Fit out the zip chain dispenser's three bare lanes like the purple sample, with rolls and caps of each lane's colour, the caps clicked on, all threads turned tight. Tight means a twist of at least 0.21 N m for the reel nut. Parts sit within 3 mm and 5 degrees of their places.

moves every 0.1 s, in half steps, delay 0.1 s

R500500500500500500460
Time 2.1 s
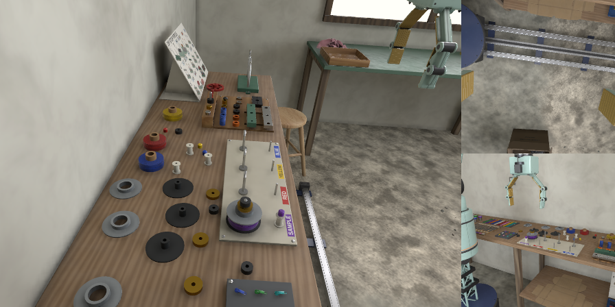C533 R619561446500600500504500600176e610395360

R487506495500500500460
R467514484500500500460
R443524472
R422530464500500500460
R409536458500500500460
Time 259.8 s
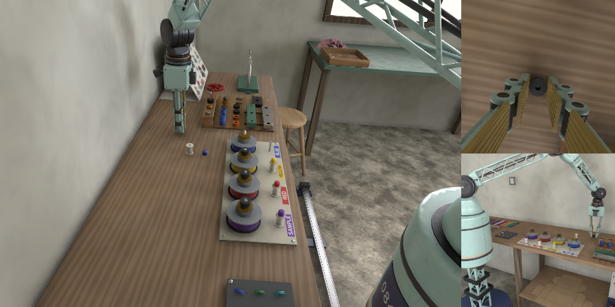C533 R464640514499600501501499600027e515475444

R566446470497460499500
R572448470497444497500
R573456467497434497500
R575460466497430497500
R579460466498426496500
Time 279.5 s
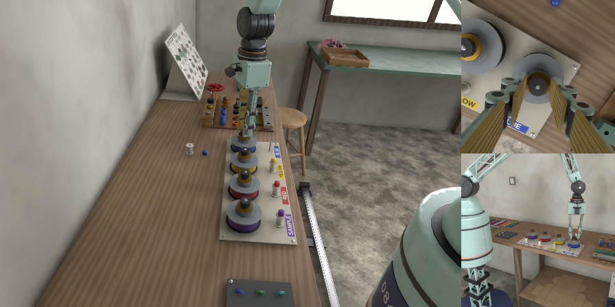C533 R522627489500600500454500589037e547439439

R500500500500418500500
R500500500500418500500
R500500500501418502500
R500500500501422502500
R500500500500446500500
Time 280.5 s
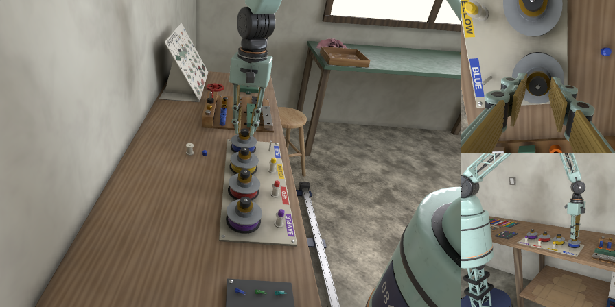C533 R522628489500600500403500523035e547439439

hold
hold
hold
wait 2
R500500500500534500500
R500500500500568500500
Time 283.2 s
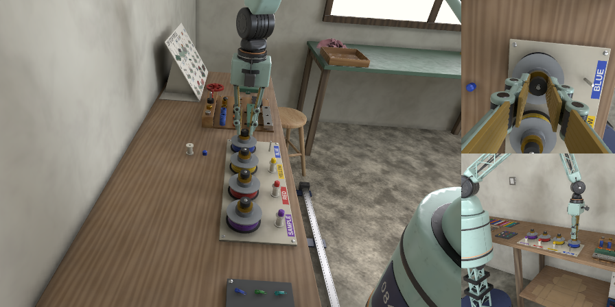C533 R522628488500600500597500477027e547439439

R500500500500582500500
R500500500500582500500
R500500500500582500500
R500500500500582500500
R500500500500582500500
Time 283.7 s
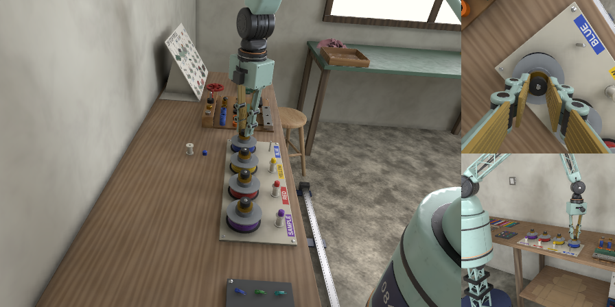C533 R522628488500600500554500416027e546439439

R500500500501582502500
R500500500501580502500
R500500500500580500500
R500500500499582498500
R500500500500582500500
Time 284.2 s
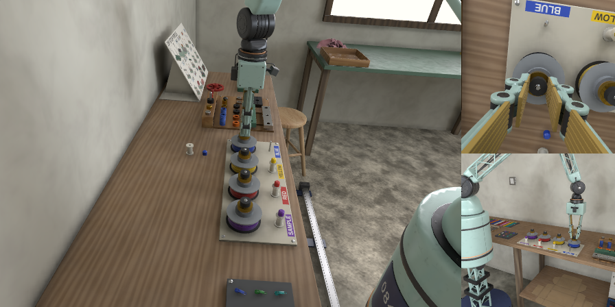C533 R522628488501600500481500402027e546439439

R500500500499582503500
R500500500501582502500
R500500500500578500510
R500500500499550498509
R500500500500520500500
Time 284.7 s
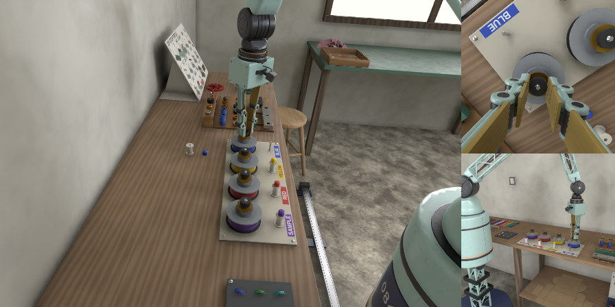C533 R522628488500600500424500435034e547439439

hold
R500500500500496500500
R500500500500468500500
R500500500500436500500
R500498500500420500500
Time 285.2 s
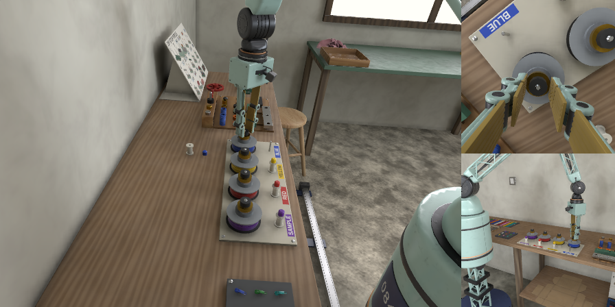C533 R522628488499600500440500420036e547439439

R500500500500418500500
R500500500500418500500
R500500500500418500500
R501500502500418500500
R500500500500418500500
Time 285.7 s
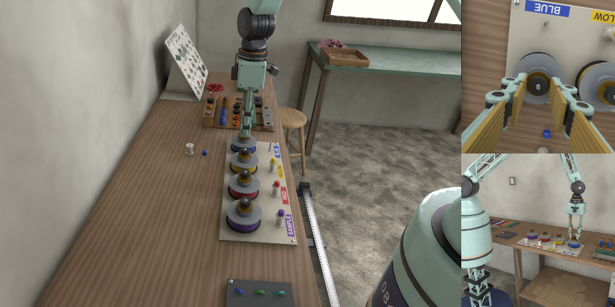C533 R522628488500600500512500401036e547439439

R500500500500418500500
R500500500502418499500
R500500500500420500500
R500500500500420500500
R500500500500418500500
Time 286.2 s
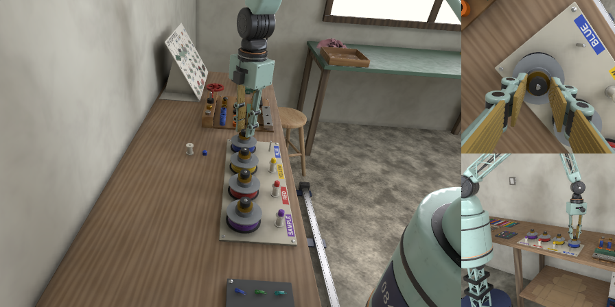C533 R522628489500600500577500436036e547439439

R500500500500418500500
R500500500500418500500
R500500500500420500500
R500500500500418500500
R500500500500418500500
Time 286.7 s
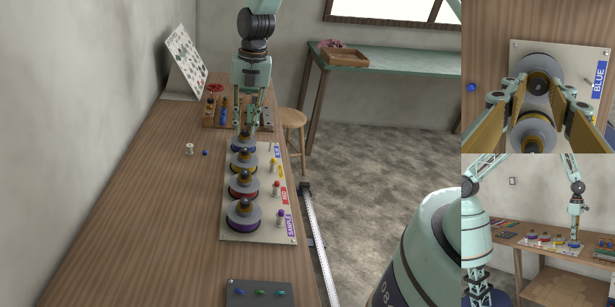C533 R522628488500600500600500507036e547439439

R500500500500418500500
R500500500500418500500
R500500500500418500500
R500500500500420500500
R500500500500420500500
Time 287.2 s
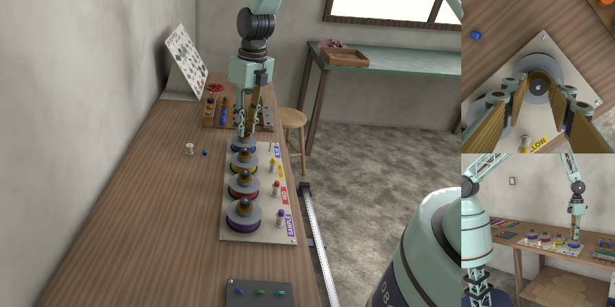C533 R522628488500600500567500574036e547439439

R500500500500418500500
R500500500500418500500
R500500500500418500500
R500500500500418500500
R500500500501418502500
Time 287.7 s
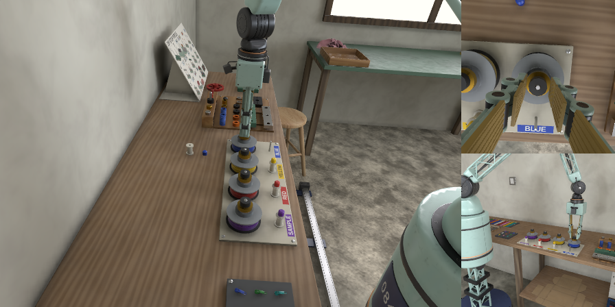C533 R522628488500600500497500600036e547439439

R500500500501420502500
R500500500500420500500
R498500501502418499500
R500500500500418500500
R502500499500418500500
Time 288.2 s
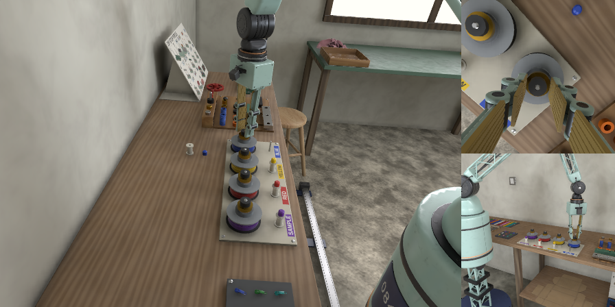C533 R522628488500600500429500571036e547439439

R500500500500418500500
R500500500500420500500
R500500500500446500500
hold
R500500500500498500500
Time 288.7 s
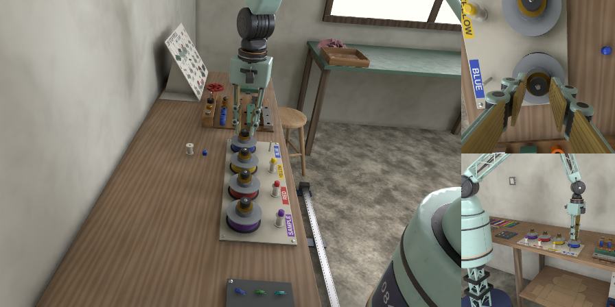C533 R522628488500600500403500523036e547439439

R500498500500500500483
hold
hold
hold
hold
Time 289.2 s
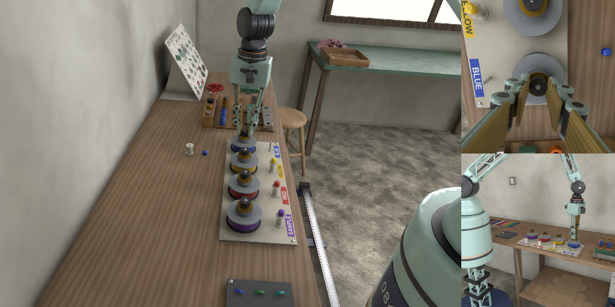C533 R522628488500600500403500523027e547439439

hold
R500502500500534500500
R500502500500568500500
R500502500500582500500
R500502500500582500500
R500502500500582500500
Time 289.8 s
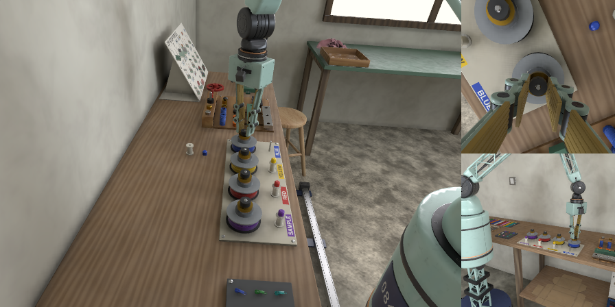C533 R522628488500600500429500570027e547439439

R500502500500582500500
R500502500500582500500
R500502500500582500500
R500502500500582500500
R500502500500582500500
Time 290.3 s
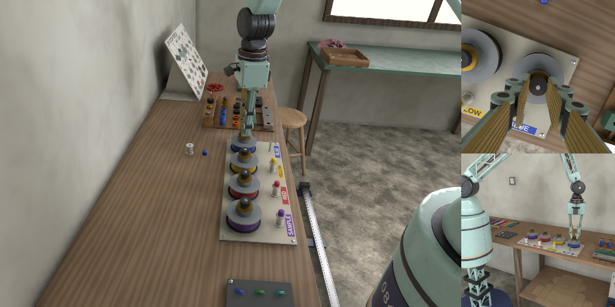C533 R522628488500600500498500600027e547439439

R500502500500582500500
R500502500500582500500
R500502500500582500500
R500502500500582500500
R500502500500582500500
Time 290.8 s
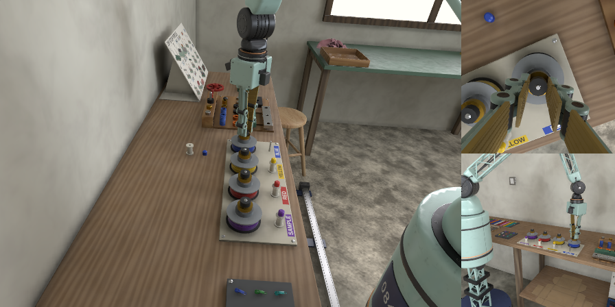C533 R522628488500600500567500574027e547439439

R500502500500582500500
R500502500500582500500
R500502500500582500500
R500502500500582500500
R500502500500582500500
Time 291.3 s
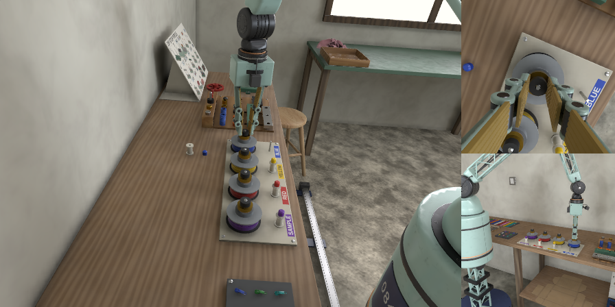C533 R522628488500600500600500507027e547439439

R500502500500582500500
R500502500500582500500
R500502500500582500500
R500502500500580500500
R500502500500580500500
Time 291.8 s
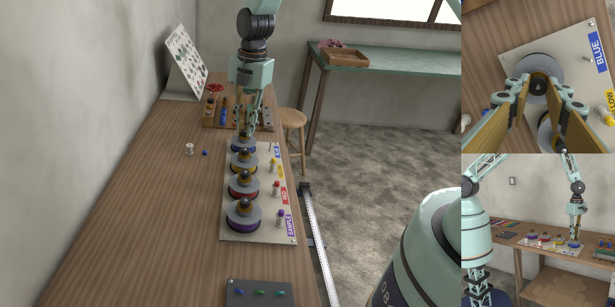C533 R522628488500600500577500436027e547439439

R500502500500582500500
R500502500500582500500
R500502500500582500500
R500502500500582500500
R500502500500582500500
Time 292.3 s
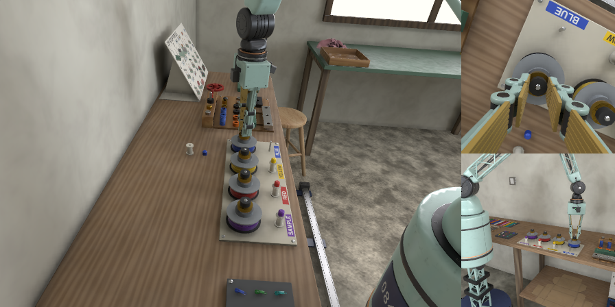C533 R522628488500600500511500401027e546439439

R500502500501582502500
R500502500501582502500
R500502500500582500500
R500502500499580498500
R500502500500578500510
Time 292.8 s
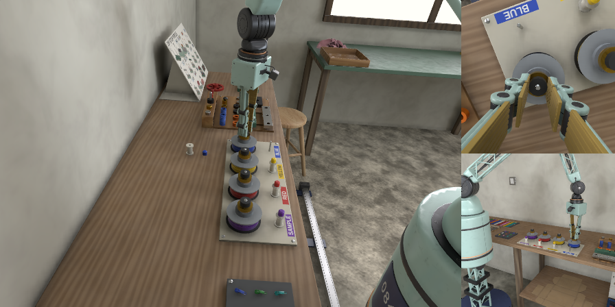C533 R522628488501600500440500420027e546439439

R500500500501552502509
hold
hold
R500500500500496500500
R498500501500470500500
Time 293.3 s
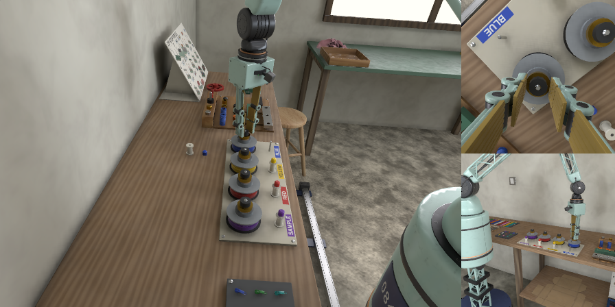C533 R522628488500600500424500436036e547439439

R498500501500438500500
R500500500500420500500
R500500500500416500500
R500500500500418500500
R500500500500418500500
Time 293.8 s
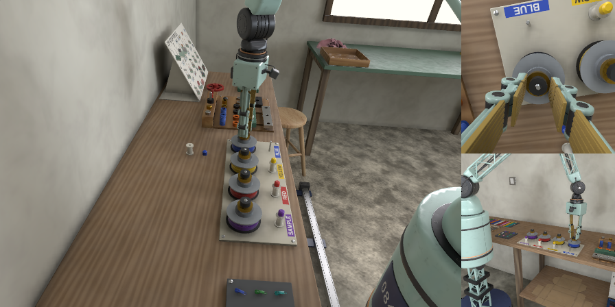C533 R521628488500600500481500402036e547439439

R500500500500418500500
R500500500500418500500
R500500500500418500500
R501500502500418500500
R501500502500420500500
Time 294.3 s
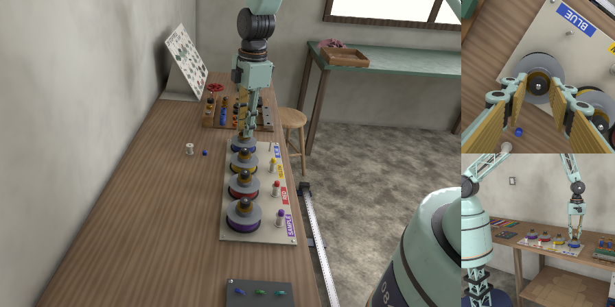C533 R522628488500600500555500416036e547439439

R500500500500420500500
R500500500500418500500
R500500500500418500500
R500500500500418500500
R500500500502418499500
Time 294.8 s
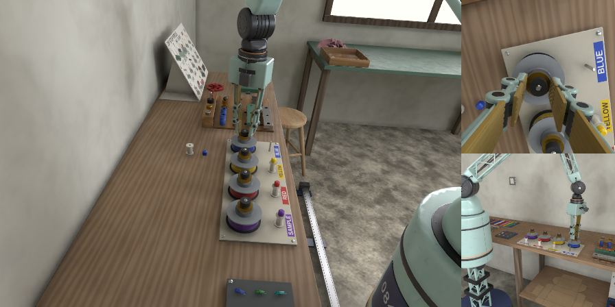C533 R522628489500600500597500477036e547439439

R500500500502418499500
R500500500500418500500
R500500500500420500500
R500500500500420500500
R499500498500418500500
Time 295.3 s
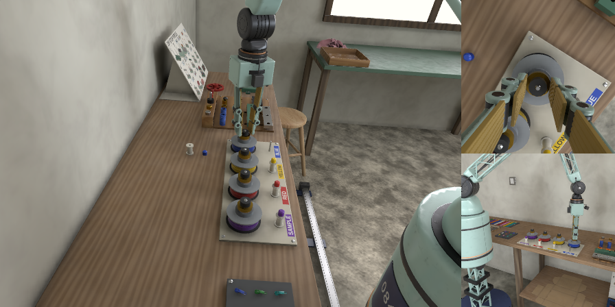C533 R522628489500600500587500550036e547439439

R500500500500418500500
R500500500500418500500
R500500500500418500500
R500500500500418500500
R500500500500418500500
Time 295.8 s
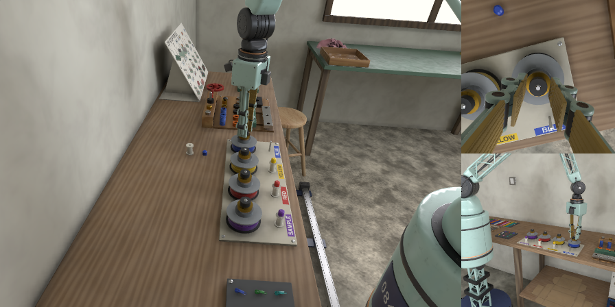C533 R522628488500600500528500596036e547439439

R500500500500418500500
R500500500500420500500
R500500500502420499500
R500500500502418499500
R500500500500418500500
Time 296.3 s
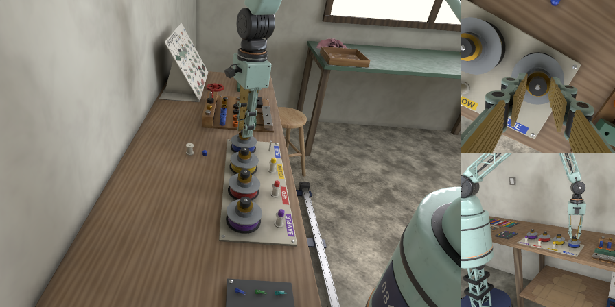C533 R522628488500600500454500589036e546439439

R500500500500418500500
R500500500500418500500
R500500500500418500500
R501500502500422500500
R500500500500446500500
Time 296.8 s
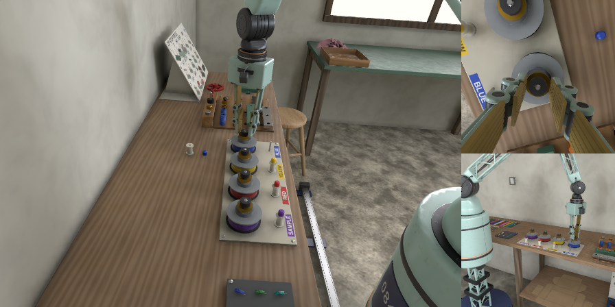C533 R522628489500600500405500533036e547439439

hold
R500500500
R500500500500502500483
hold
R500500500500500500500
hold
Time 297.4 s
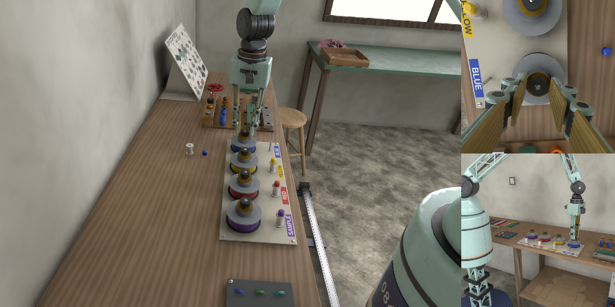C533 R522628488500600500403500523031e547439439

hold
hold
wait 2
R500500500500534500500
R500500500500568500500
R500500500500582500500
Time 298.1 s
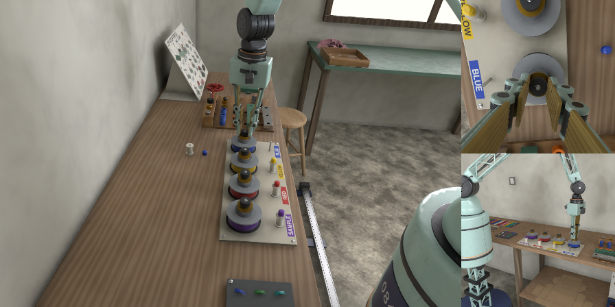C533 R522628488500600500408500539027e547439439

R500500500500582500500
R500500500500584500500
R500500500500584500500
R500500500500582500500
R500500500500582500500
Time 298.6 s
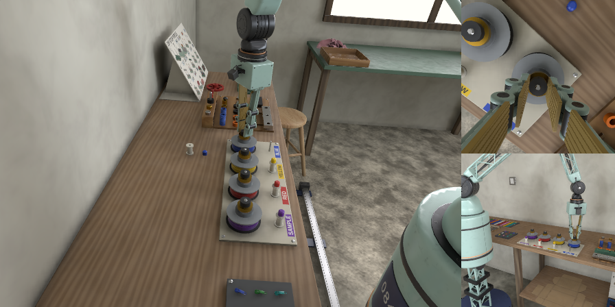C533 R522628488500600500462500592027e546439439

R500500500500582500500
R500500500500582500500
R500500500500582500500
R500500500500584500500
R500500500500584500500
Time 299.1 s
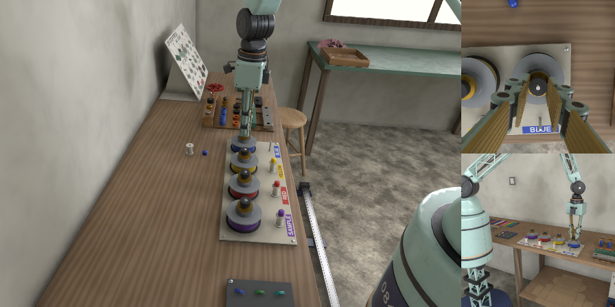C533 R522628488500600500536500593027e546439439

R500500500500582500500
R500500500500582500500
R500500500500582500500
R500500500500582500500
R500500500500582500500
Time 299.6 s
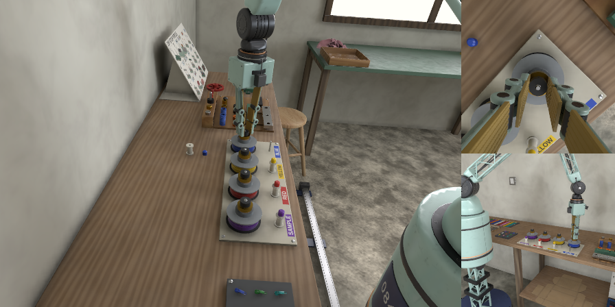C533 R522628488500600500591500541027e547439439

R500500500500584500500
R500500500500584500500
R500500500500582500500
R500500500500582500500
R500500500500582500500
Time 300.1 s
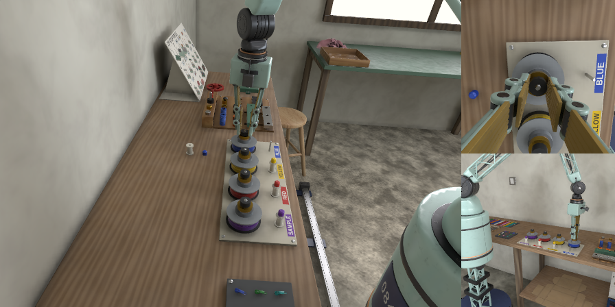C533 R522628488500600500594500466027e547439439

R500500500500562500500
R500500500500530500490
hold
hold
hold
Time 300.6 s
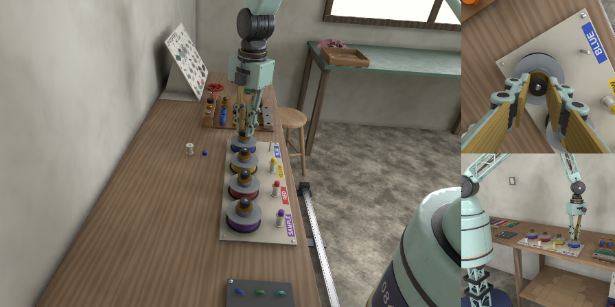C533 R522628488500600500576500436027e547439439

hold
R500500500500530500500
R500500500500558500500
R500500500500572500500
R500500500500572500500
R500500500500570500500
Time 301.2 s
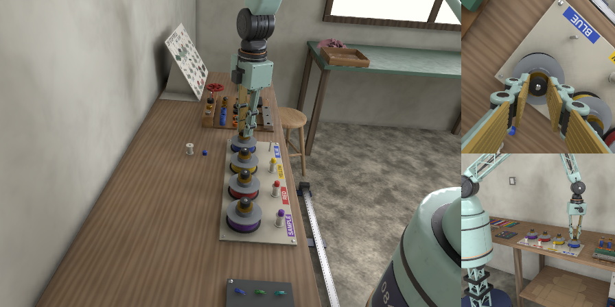C533 R522628488500600500539500408027e547439439

R500500500500566500500
R500500500500544500500
hold
hold
hold
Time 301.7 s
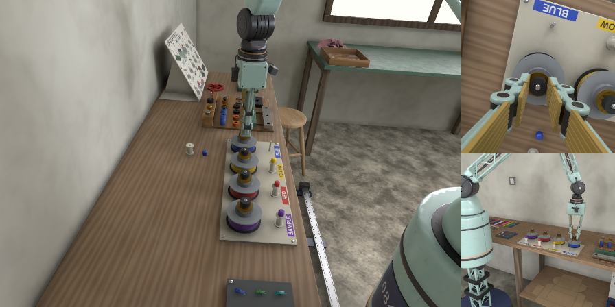C533 R522628488500600500508500400027e547439439

R500500500500530500500
R500500500500558500500
R500500500500570500500
R500500500500570500500
R500500500500572500500
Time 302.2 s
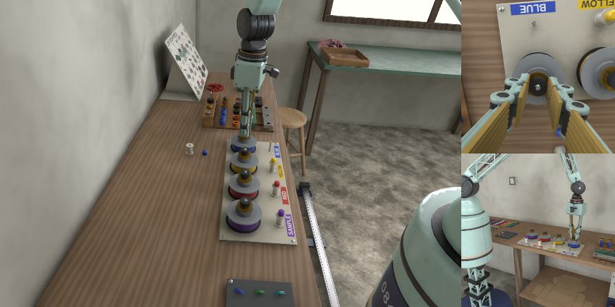C533 R522628488500600500463500407028e547439439

R500500500500568500500
R500500500500542500500
R500500500500514500500
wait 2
R500500500500502500513
hold
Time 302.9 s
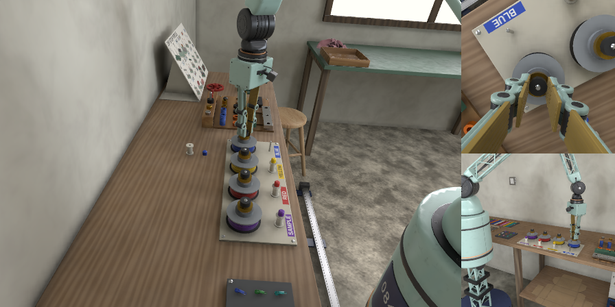C533 R522628488500600500436500423026e547439439

hold
hold
hold
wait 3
R500494500
R500488500500498500500
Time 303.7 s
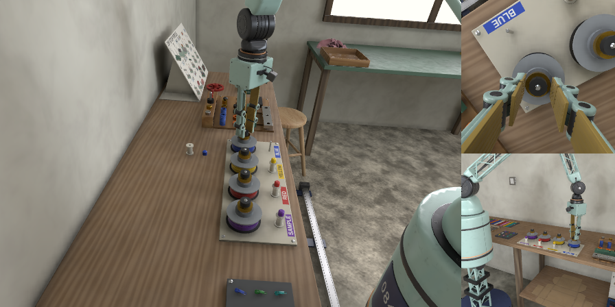C533 R522628488500600500436500424040e547439439

R500480500500486500500
R500478500500472500500
R497480499500456500500
R493482499500444500500
R487484499500436500500
